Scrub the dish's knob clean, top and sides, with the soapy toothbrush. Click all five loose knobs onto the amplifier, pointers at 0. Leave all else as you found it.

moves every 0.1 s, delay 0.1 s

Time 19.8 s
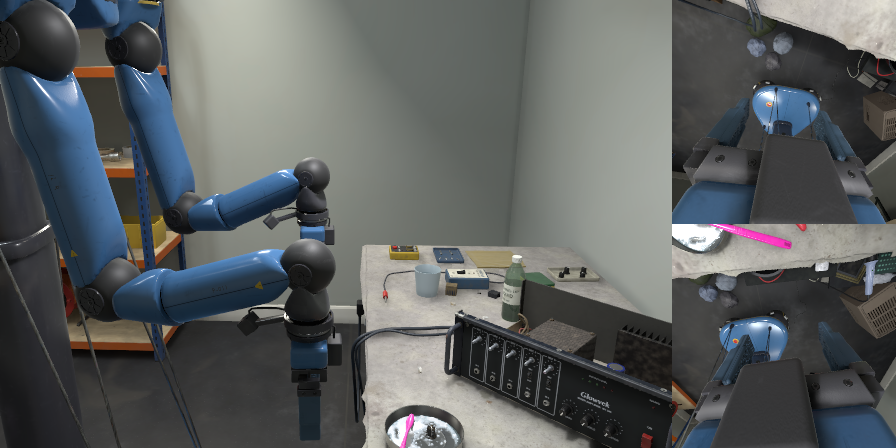C516 R487619424500600500503500400094e411577443 L485609525500600500503500400094e413575548

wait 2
B500503499
B499506499
B499509498
B499511498
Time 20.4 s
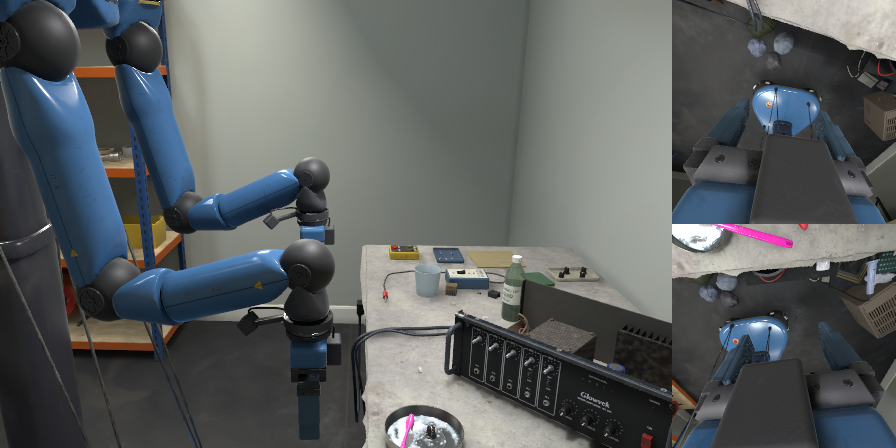C516 R487620425500600500503500400094e411577444 L485609526500600500503500400094e413575549

B499514497
B498516496
B498519495
B498521495
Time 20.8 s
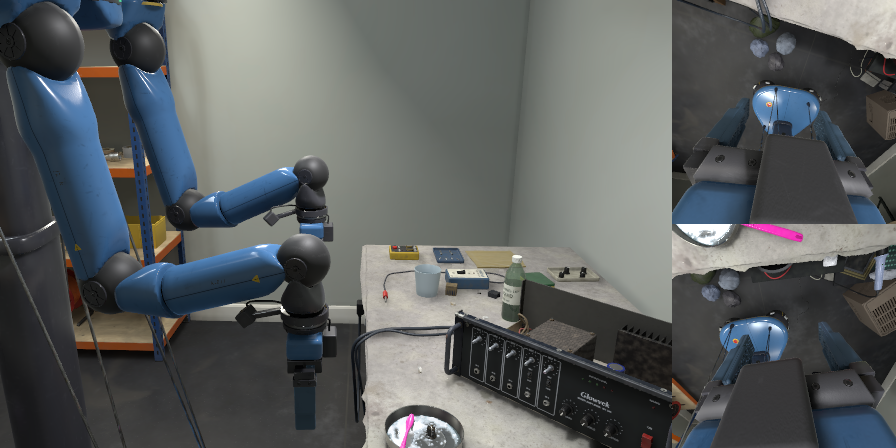C516 R486619430500600500502500400094e410577450 L485609531500600500502500400094e413575555

B497524495
B497526495
B497529494
B497532493
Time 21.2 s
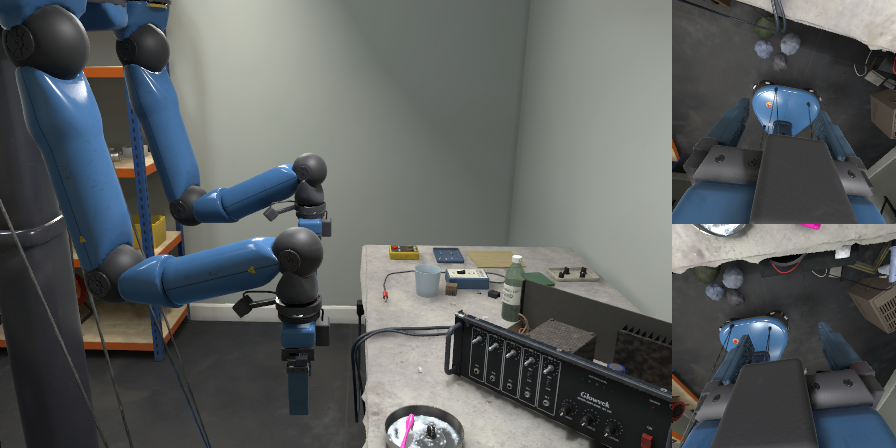C516 R483619439500600500500500400094e408577459 L484609541500600500500500400094e412575565

B497534492
B497536492
B496538491
B496540491
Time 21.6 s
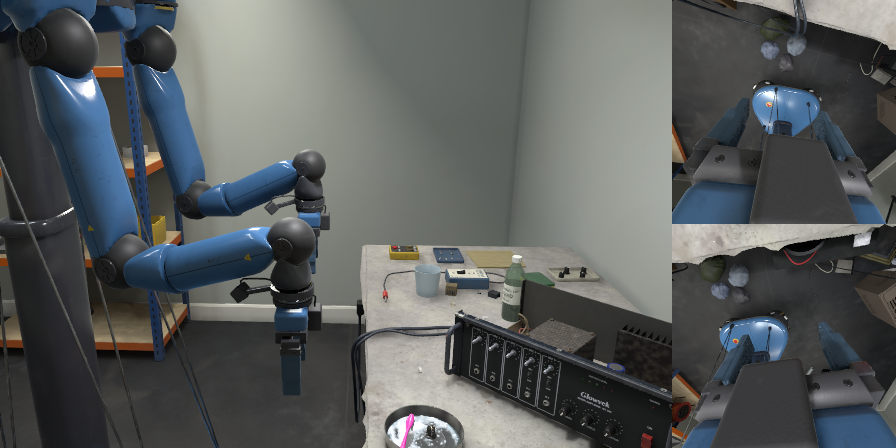C516 R480619452500600500497500400094e405577473 L483609554500600500498500400094e412575579

B496542491
B496545490
B495547489
B495548489
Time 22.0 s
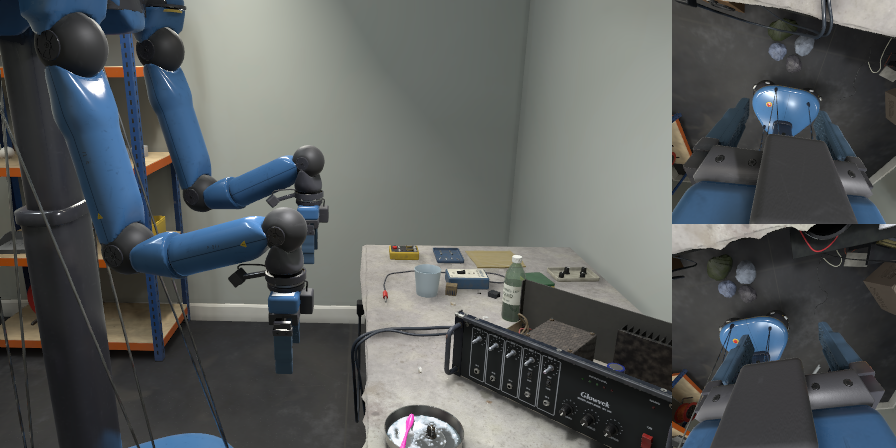C516 R476619468500600500494500400094e402577491 L482609570500600500495500400094e412575596

B495550489
B495552489
B495554488
B495555488
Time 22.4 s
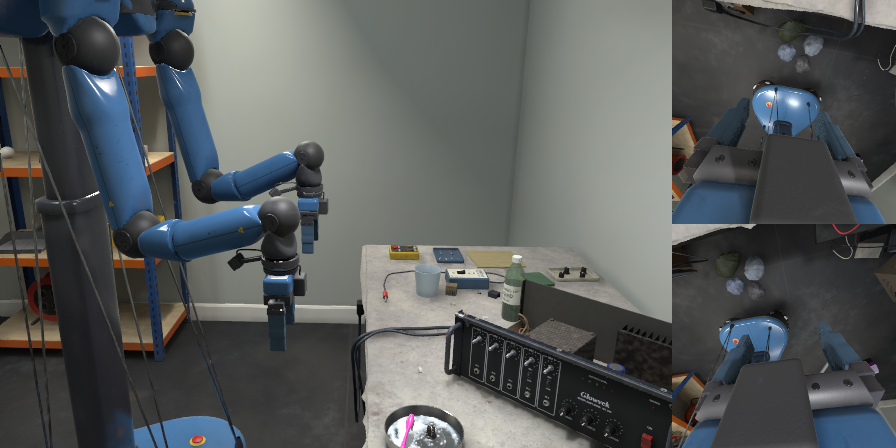C516 R472619487500600500491500400094e399577512 L482609588500600500491500400094e412575617

B495556488
B494557487
B494558487
B494559487
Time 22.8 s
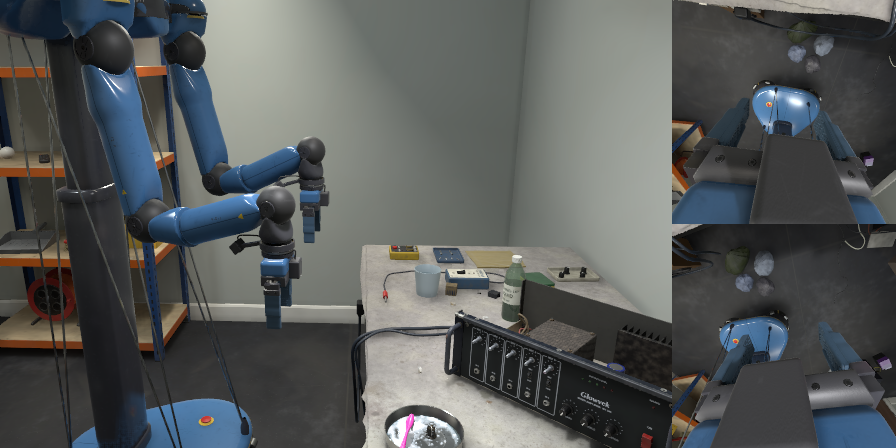C516 R468619509500600500487500401094e396577537 L482609610500600500487500401094e414575640

B495561486
B494562486
B494562486
B494562486
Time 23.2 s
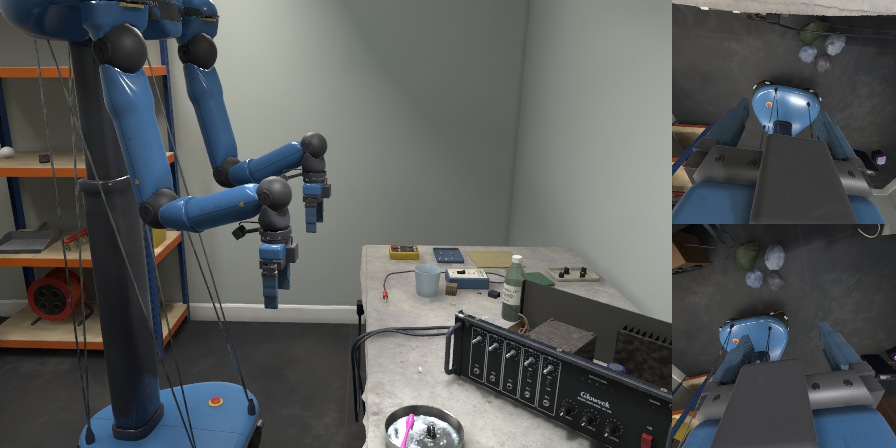C516 R465619532500600500483500401094e395577563 L483609632500600500483500401094e417575665

B494563486
B494564486
B494564486
B494565486
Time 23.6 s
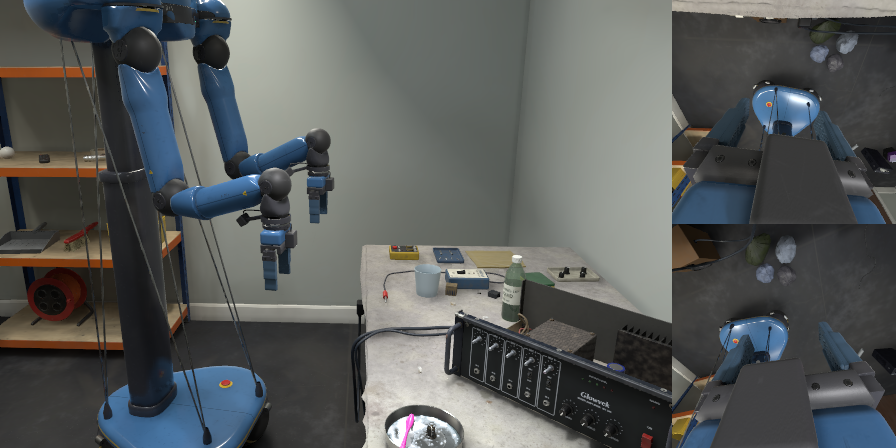C516 R463619556500600500478500402094e394577590 L486609655500600500479500402094e421575691

B494565485
B494564485
B494564486
B494564486
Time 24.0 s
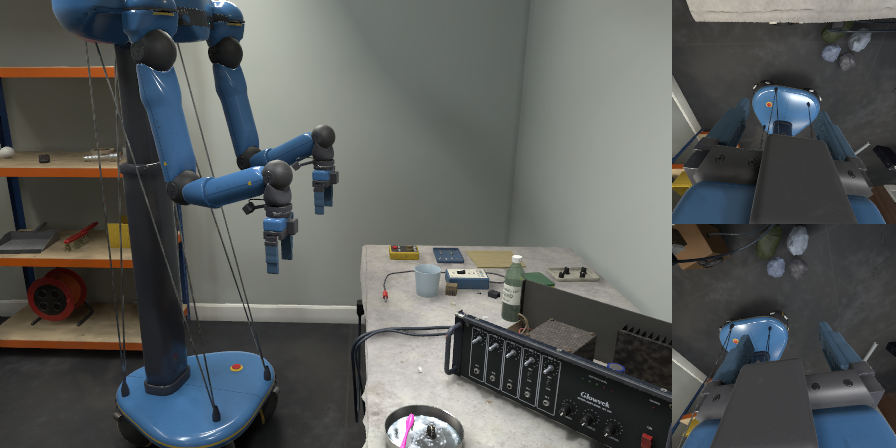C516 R463619581500600500474500403094e395577617 L490609679500600500474500403094e426575718

B494564486
B494563486
B494562486
B494561486
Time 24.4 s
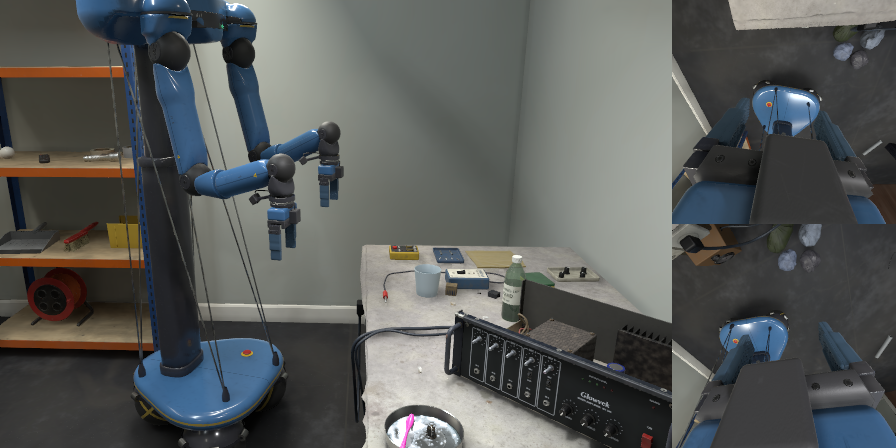C516 R463619605500600500470500405094e397577645 L494609702500600500470500405094e432575744

B494561486
B494560487
B495559487
B495558487
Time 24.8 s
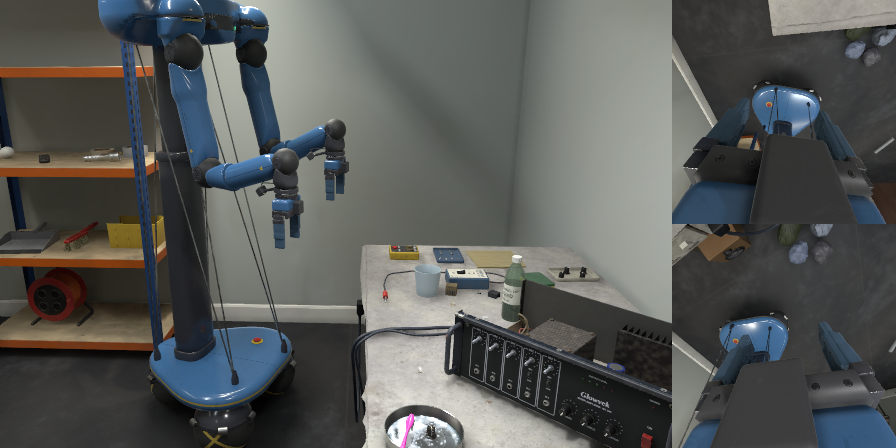C516 R464619628500600500466500406094e400577671 L499609724500600500466500406094e439575768

B495557487
B494555488
B495553488
B495552489
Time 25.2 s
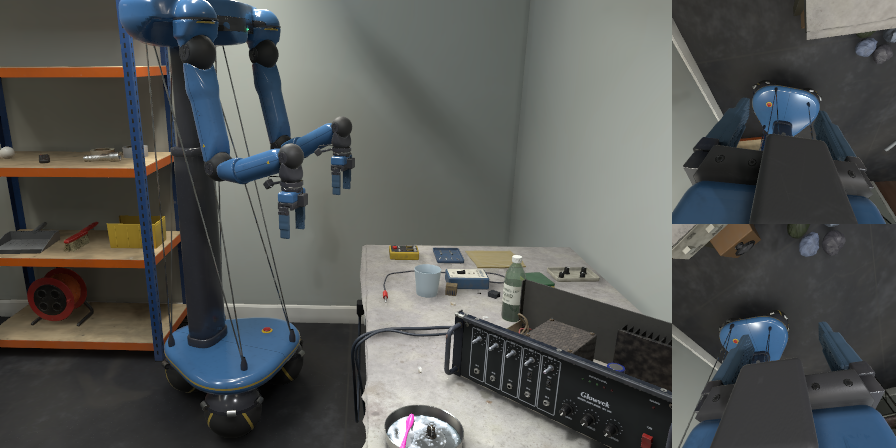C516 R466619650500600500462500407094e404577695 L505609744500600500462500407094e447575791

B495550489
B495549489
B495547489
B496545490
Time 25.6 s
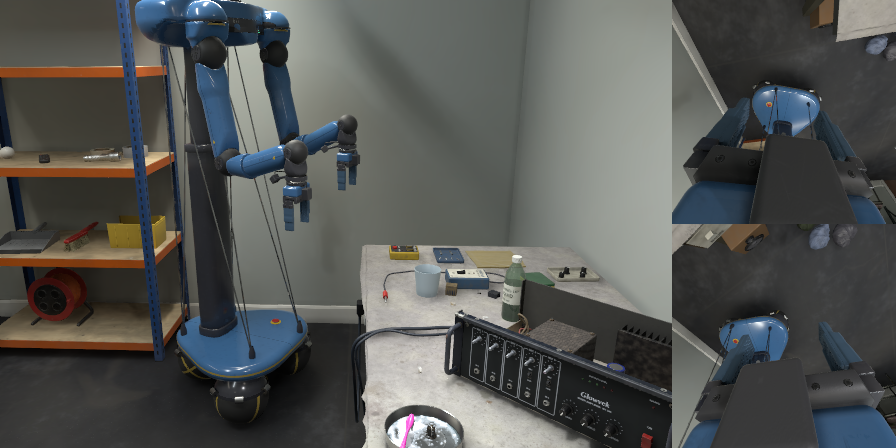C516 R469619669500600500459500409094e408577716 L511609761500600500459500409094e455575811

B496543491
B496541491
B496539491
B496536492
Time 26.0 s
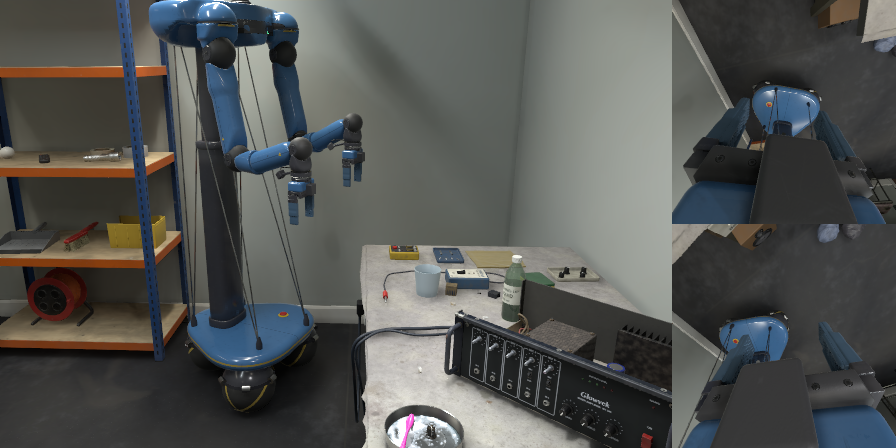C516 R471619683500600500457500410094e412577734 L516609774500600500457500410094e462575827

B496534492
B497532493
B497530493
B497527494
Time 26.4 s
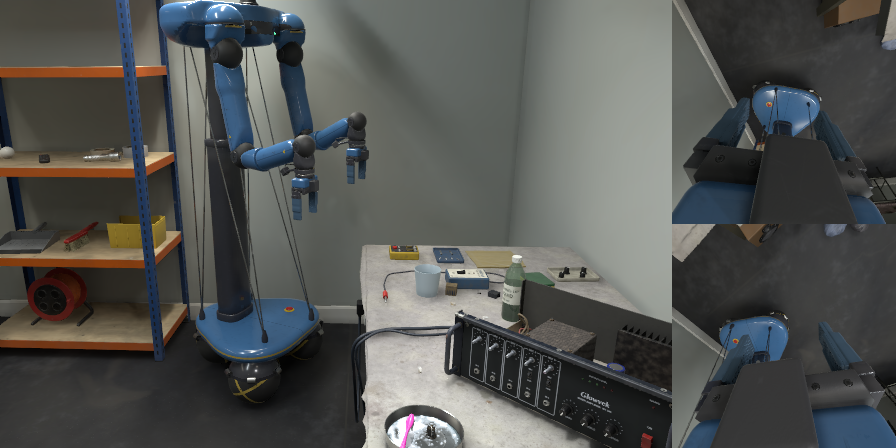C516 R473619696500600500455500411094e416577749 L520609786500600500455500411094e467575840

B497524495
B498522495
B498519495
B499517496
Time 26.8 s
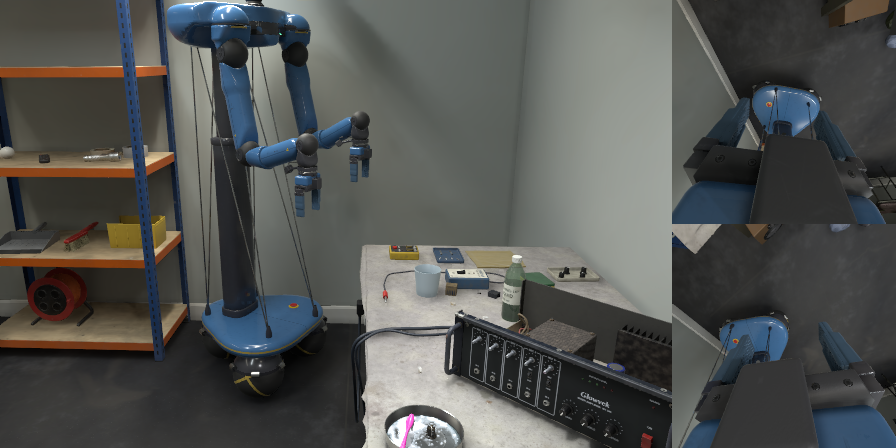C516 R475619706500600500453500412094e418577759 L524609795500600500453500412094e472575850

B499514497
B499512498
B499509498
B499506499
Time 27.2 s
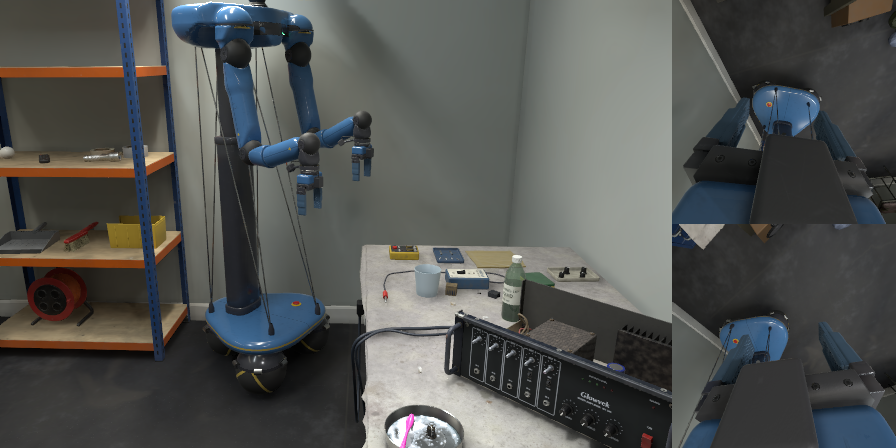C516 R477619711500600500452500412094e420577765 L526609800500600500452500412094e475575855

B499503499
hold
hold
hold
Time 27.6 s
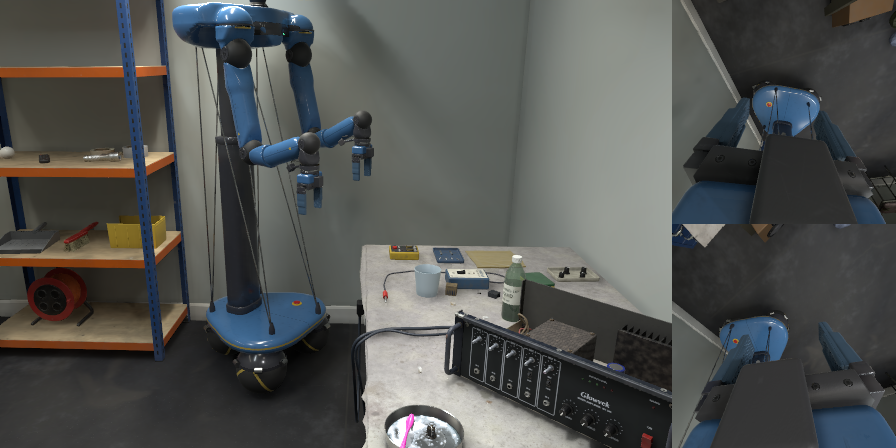C516 R477619712500600500452500412094e421577767 L526609801500600500452500412094e475575857

hold
hold
hold
B501500501
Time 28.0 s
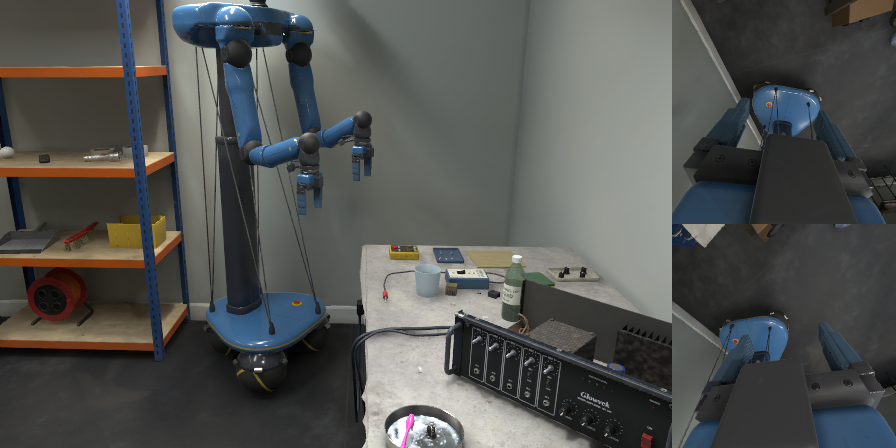C516 R477619712500600500452500412094e421577767 L526609801500600500452500412094e475575857

B504500503
B507499506
B510499508
B514499511
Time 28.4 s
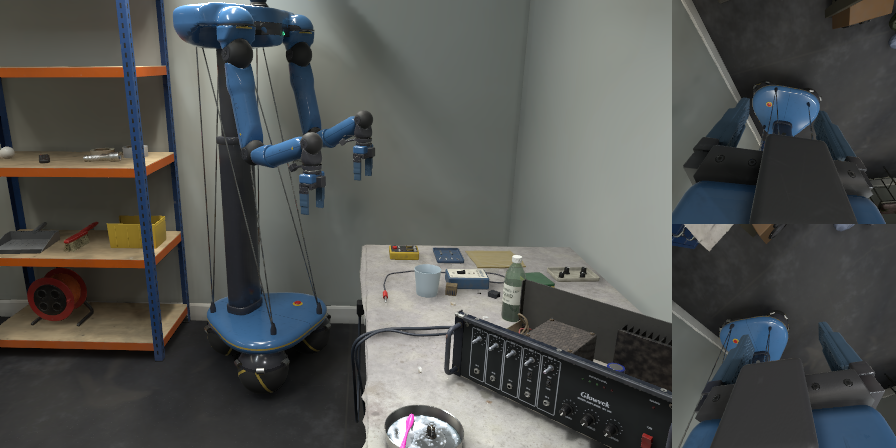C516 R480619712500600500453500412094e423577766 L528609801500600500453500412094e476575856

B517500513
B519500516
B521499518
B524499520
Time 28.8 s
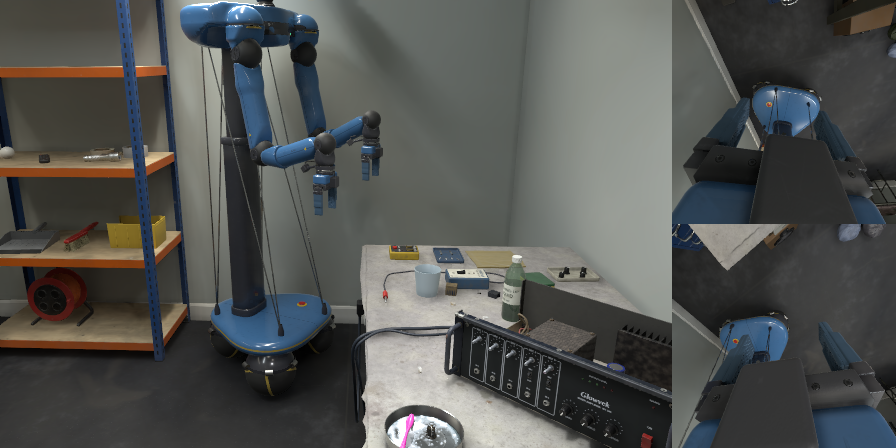C516 R492619711500600500457500410094e432577763 L536609802500600500457500410094e482575855

B527499522
B529499524
B531499525
B533499527
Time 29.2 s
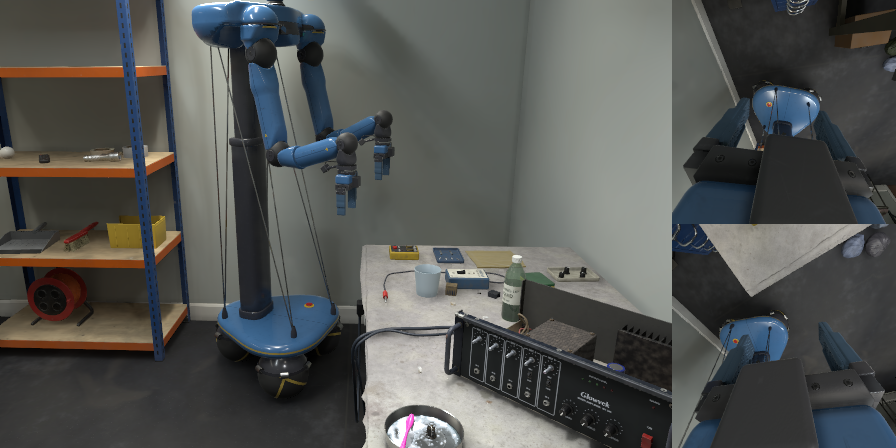C516 R511619710500600500463500407094e447577758 L549609804500600500464500407094e490575854

B535499528
B536499530
B537499530
B538499531
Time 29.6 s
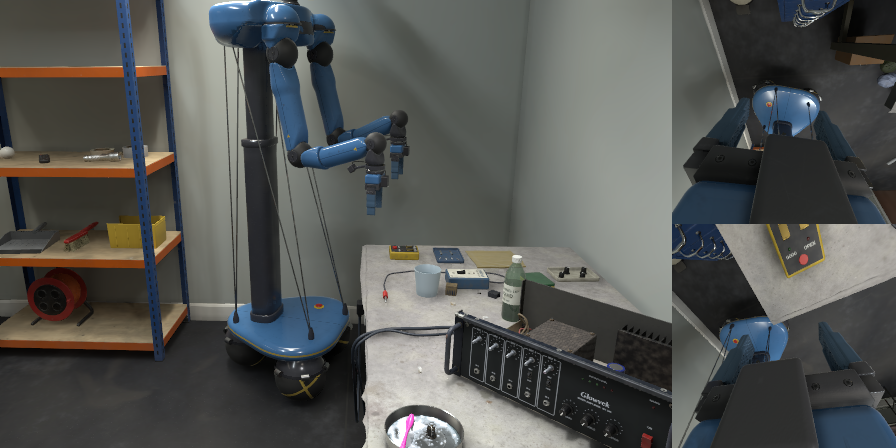C516 R532619711500600500471500404094e467577753 L563609808500600500471500404094e502575853

B539499532
B539499533
B539499532
B539499532
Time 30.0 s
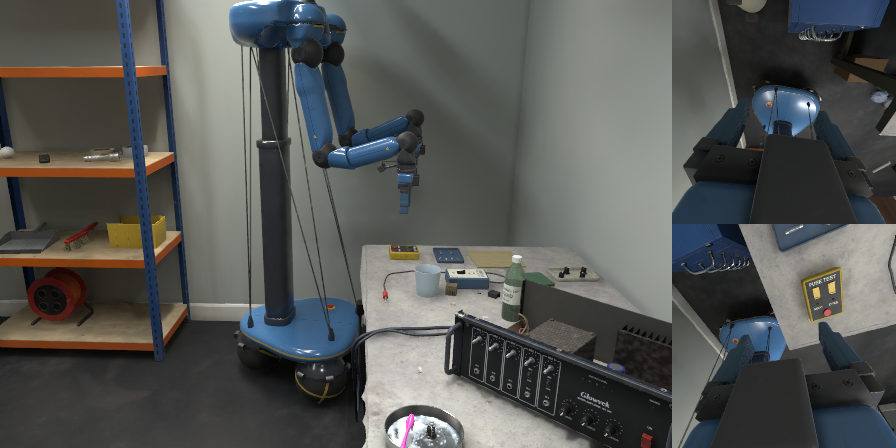C516 R559619715500600500480500402094e490577750 L580609814500600500480500402094e515575852

B539499532
B538499531
B537499530
B536499530
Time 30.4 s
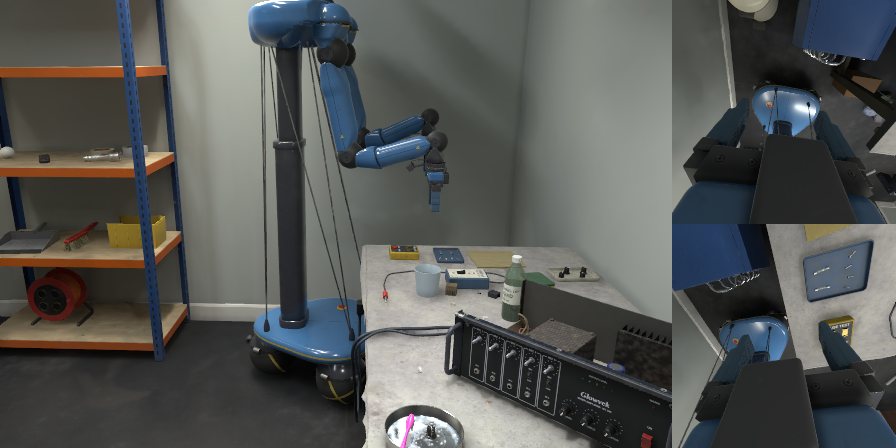C516 R589619722500600500491500400094e513577749 L599609823500600500491500400094e528575854

B535499529
B534499527
B532499526
B530499525
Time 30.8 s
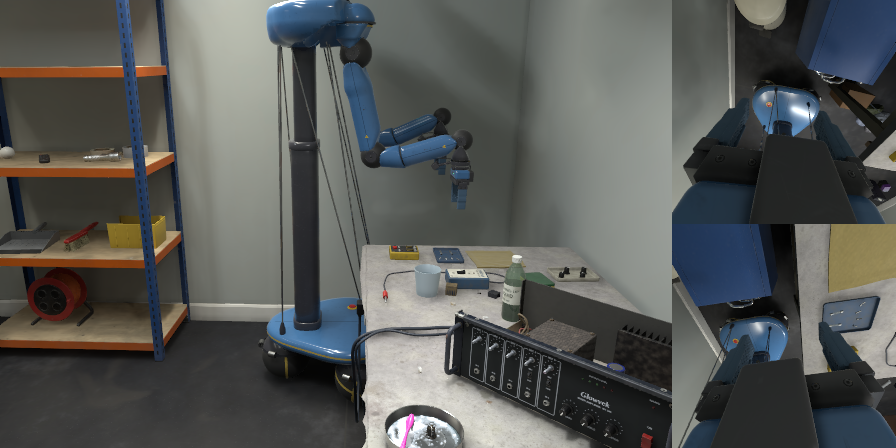C516 R612619730500600500500500400094e534577751 L613609831500600500500500400094e540575856

B527499523
B525499520
B522500518
B519500516
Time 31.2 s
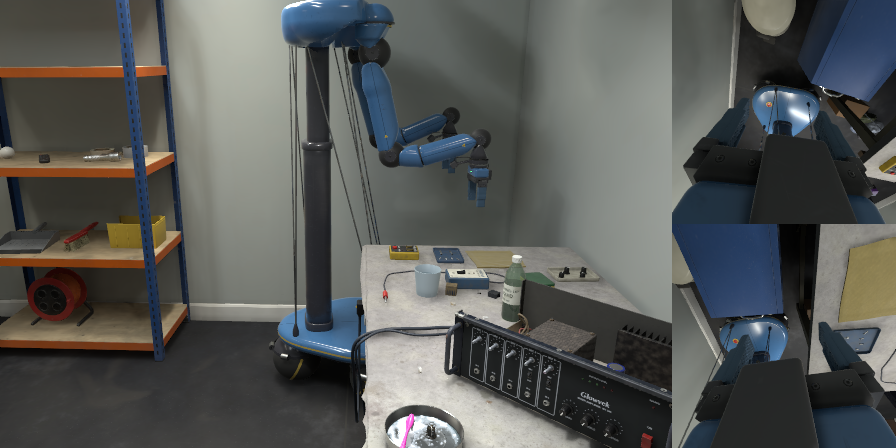C516 R629619737500600500507500400094e551577753 L623609839500600500507500400094e549575858

B517499514
B514499511
B511499509
B508500507
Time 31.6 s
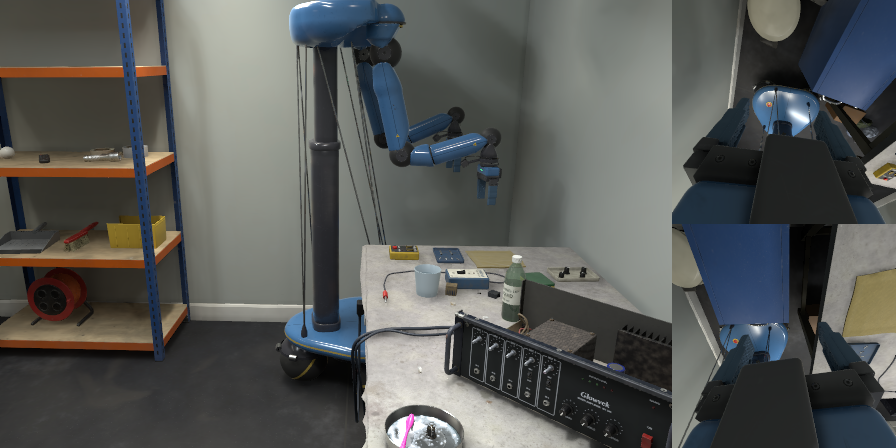C516 R639619743500600500511500401094e561577755 L629609844500600500511500401094e554575860

B505500504
hold
hold
hold
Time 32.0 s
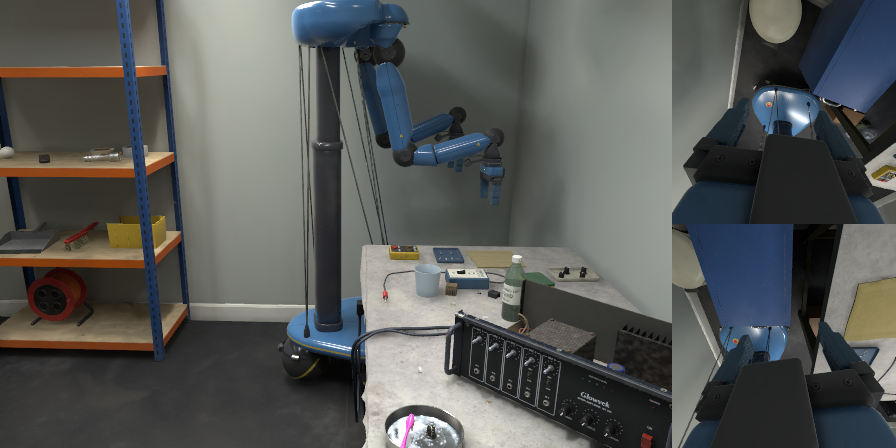C516 R641619744500600500512500401094e564577756 L630609845500600500512500401094e556575861

hold
hold
hold
R503496489500504499460
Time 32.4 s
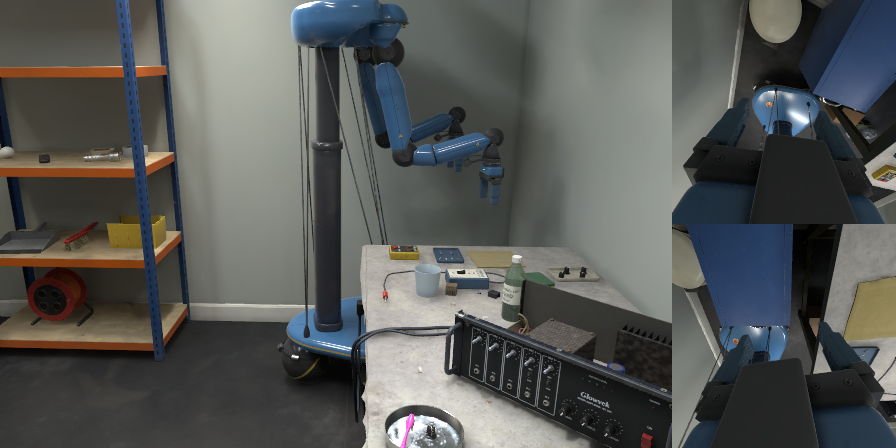C516 R641619744500600500512500401094e564577756 L630609845500600500512500401094e556575861

R506491477499508497460
R508488468498513496460
R509487464498516495500
R510488465497517495460
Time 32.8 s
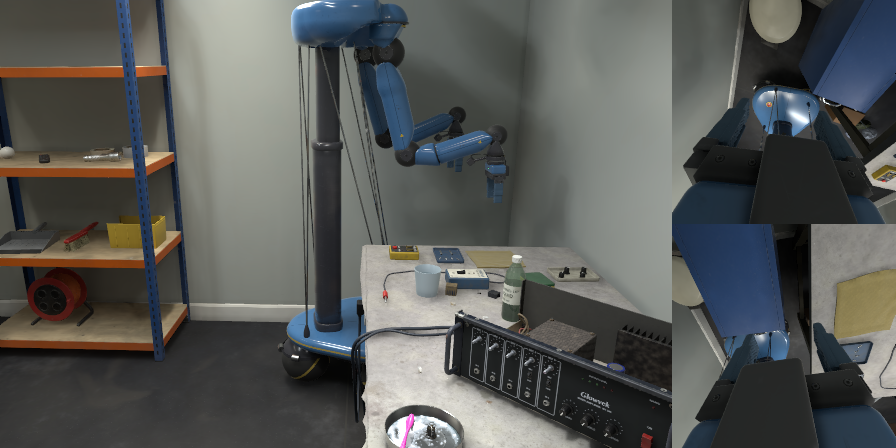C516 R643616735504600499500499400080e566576754 L630609845500600500512500401094e556575861

R509489468497518495460
R508488469497518495462
R507488470497517495500
R508489470497517495500
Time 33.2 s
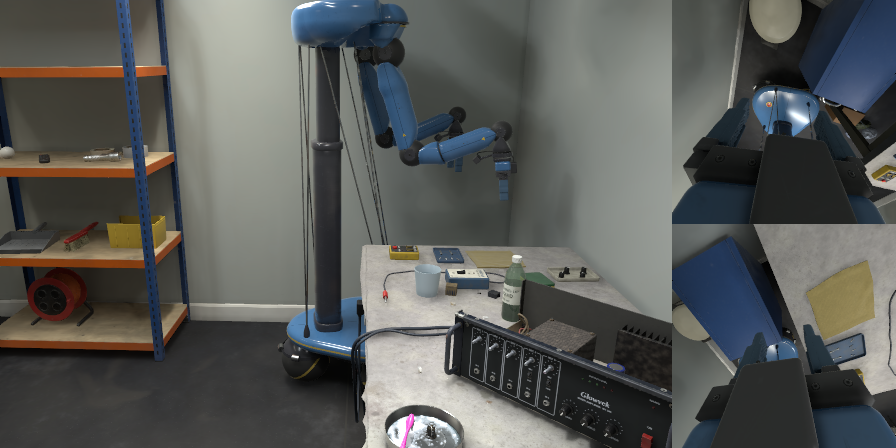C516 R648610719511599492470496405047e569575750 L630609845500600500512500401094e556575861

R508489469498518495500
R508488468498518495500
R508488467498518495500
R508488467498518495500
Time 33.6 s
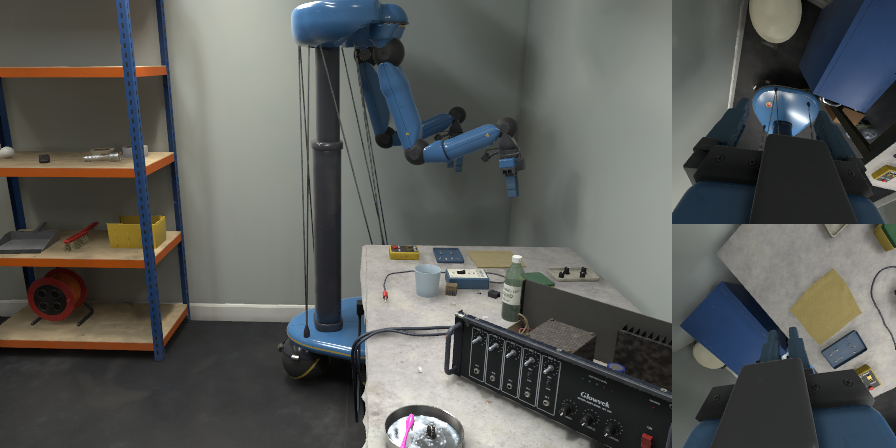C516 R652605705515598486445497417016e574573746 L630609845500600500512500401094e556575861

R508488467498518495500
R508488467498517495500
R508487466498517495500
R508487465498518496500
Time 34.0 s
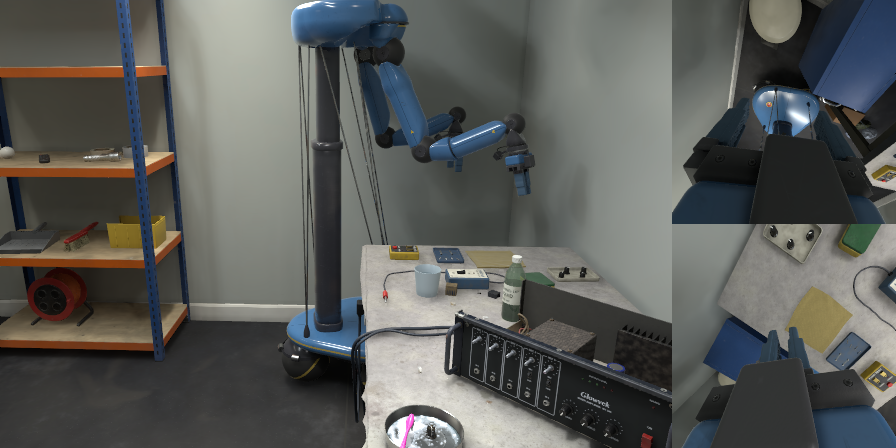C516 R656601692518596480426499433016e579570741 L630609845500600500512500401094e556575861

R508487465498518496500
R508487464499518495500
R508486463499518495500
R508486463499518496500
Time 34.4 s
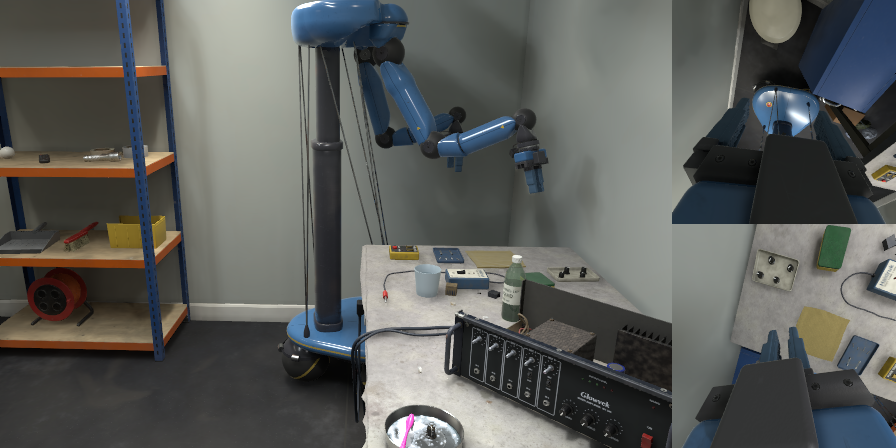C516 R660594674518594472409505459016e586565733 L630609845500600500512500401094e556575861

R508486462499518497500
R508485460500518498500
R509484458501517500500
R508485461503513503500
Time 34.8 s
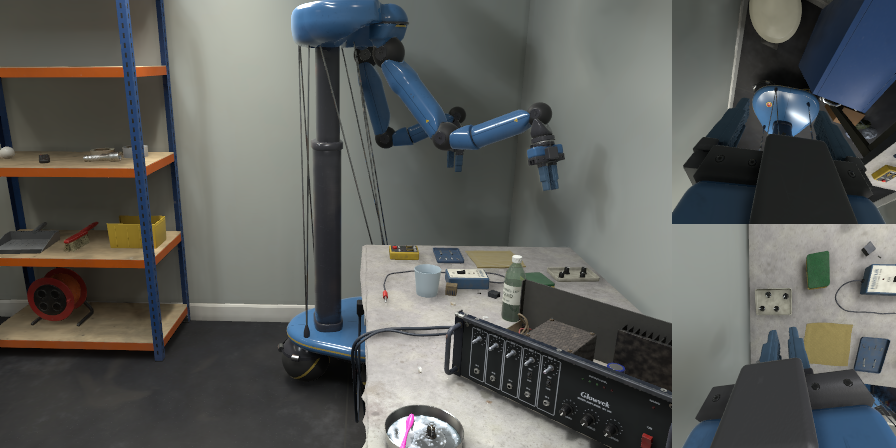C516 R664588656512594468401508485016e594557723 L630609845500600500512500401094e556575861

R506488468505508505500
R503492480505504505500
R501495490504502504500
R500497496
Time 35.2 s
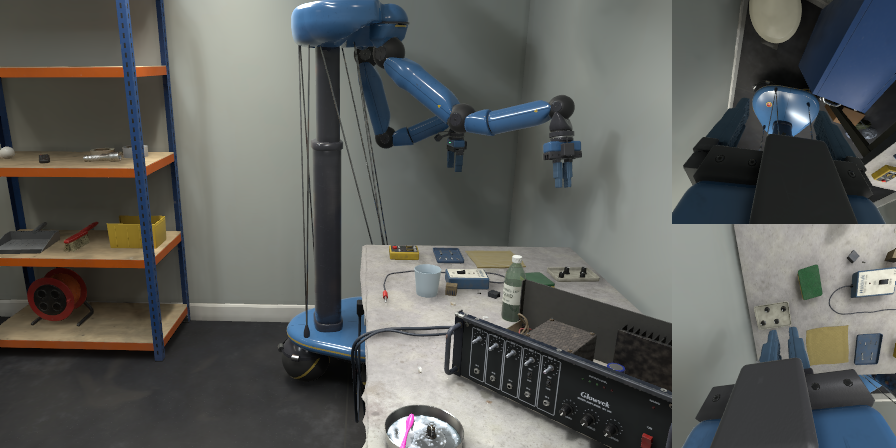C516 R666584645503596473400502497016e604540711 L630609845500600500512500401094e556575861

hold
hold
hold
hold
R500503500 L500502500
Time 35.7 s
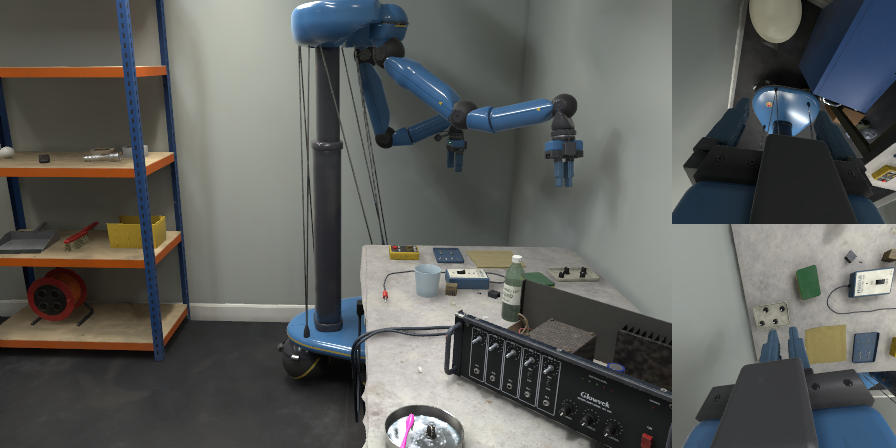C516 R666583644501597474400500497016e605537710 L630609845500600500512500401094e556575861

R500507501e501507500 L500507500e500507500
R499512501e501514500 L499512500e500514500
R500517500e501518500 L499516500e500519500
R500521500e501519500 L500521500e500520500
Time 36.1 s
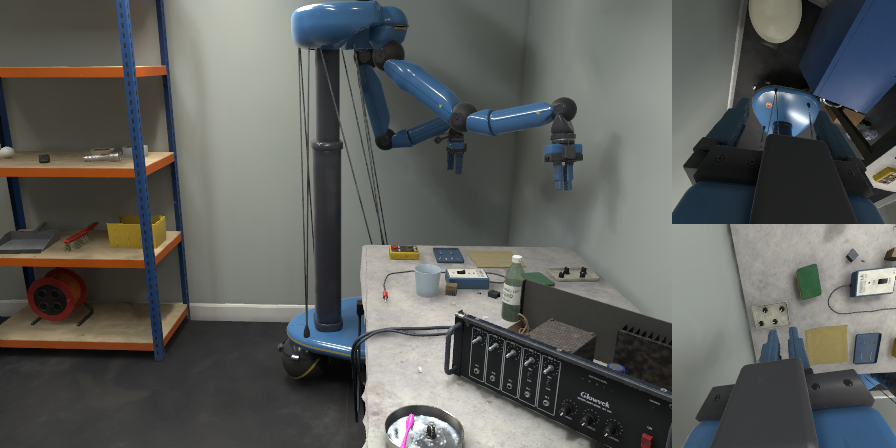C516 R666587644501597474400500497016e605540710 L630612845500600500512500401094e556578861

R500524500e500520500 L500525500e499520500
R500523500e500520500 L500524500e499520500
R499521500e500520500 L500521500e500520500
R499519500e500519500 L500519500e500520500
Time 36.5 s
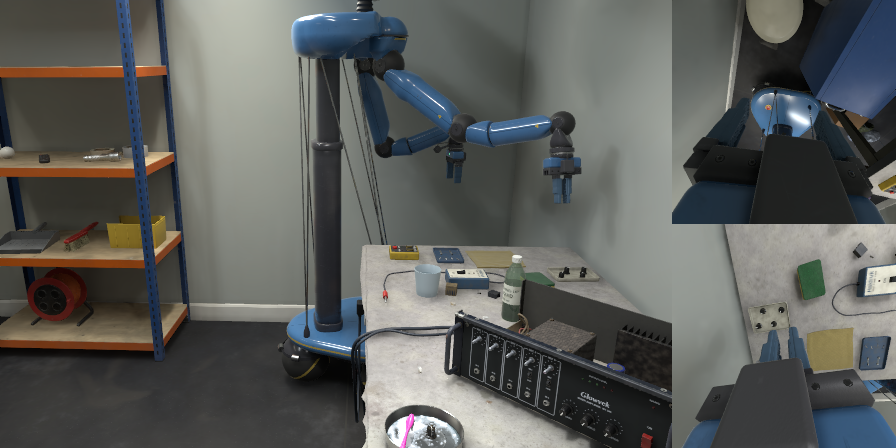C516 R667597644501597474400500497016e605549710 L630623845500600500512500401094e555587861

R500518500e501519500 L500517500e500520500
R500518500e501519500 L500518500e500520500
R500518501e501519500 L500519500e500520500
R500520500e500519500 L500520500e500520500
